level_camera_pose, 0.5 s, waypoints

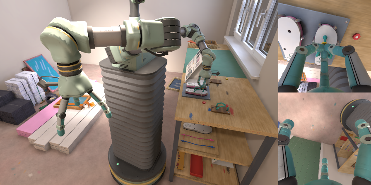R -188 318 397, 0 100 0, 48 0 87, 142, tips 0 -82 147, 71 41 147, -71 41 147. L 494 625 1112, -1 100 0, 40 0 -92, 0, tips 0 7 143, 6 -4 142, -5 -4 143. Base. Camera 709, -1 52 86, 100 3 0
R453579349500600500548500587142t500500500i500500500m500500500 L623656528499600500540500408000t500500500i500500500m500500500 B500500500

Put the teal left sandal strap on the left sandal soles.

R452579349500600500548500587142 L630651511499600500530500405032t500518503i516492504m485492503
